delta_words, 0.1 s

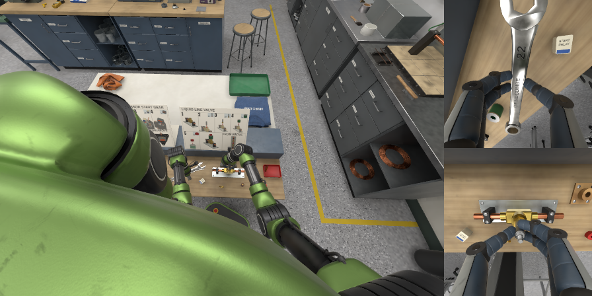R 42 914 325, 1 100 0, 100 -1 5, 4, tips 0 -11 144, 12 8 144, -12 12 146. L -225 944 295, -8 99 14, 42 16 -89, 17, tips 0 17 145, 12 -17 146, -12 -16 146. Base. Head 29 63. Camera 1817, 0 89 45, 100 0 0

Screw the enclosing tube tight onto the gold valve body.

R right 1 up 1 away 1 cw 36 close 4t500515493i500493497m500486494 L up 1 tipaway 0 close 15t500473487i500524489m500525488 B500500500
